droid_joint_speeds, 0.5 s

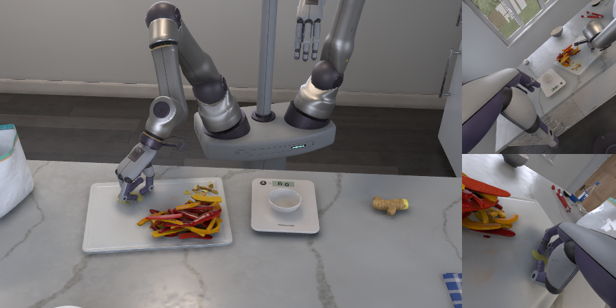R joints 20 18 118 -90 39 113, 485 -516 0, 1 -1 -100, 46 -89 1, 0, tips 17 35 112, 24 64 113, 6 32 83, -11 28 73. L joints -66 7 93 -34 72 46, 321 -16 325, 0 0 -100, -92 39 0, 106, tips 17 12 136, 28 -115 137, 5 -116 138, -18 -116 134. Camera 1771 -613 979, -81 22 -55, 25 97 2

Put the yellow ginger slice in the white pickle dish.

[-0.06, -0.07, -0.06, 0.19, 0.05, -0.19, 1.00, 0.001, 0.002, 0.000, 0.000, -0.003, 0.000, 0.000, 0.000, 0.000, 0.000, 0.000, 0.000, 0.00, 0.00, 0.00, 0.00, 0.00, 0.00, 0.00, 0.000, 0.000, 0.000, 0.000, 0.000, 0.000, 0.000, 0.000, 0.000, 0.000, 0.000, 0.000]
